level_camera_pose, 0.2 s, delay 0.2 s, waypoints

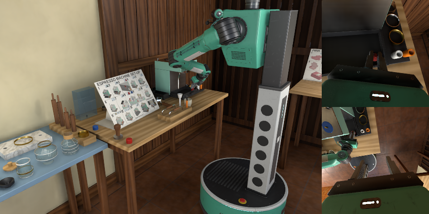R 422 223 2017, -1 100 0, 64 1 77, 61. L 245 565 1949, -35 76 54, 83 -1 55, 12. Base. Camera 628, -1 35 94, 100 2 0
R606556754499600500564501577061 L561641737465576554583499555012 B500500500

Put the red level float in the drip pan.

R605556754498600500564501577061 L560642738464576554583500555000
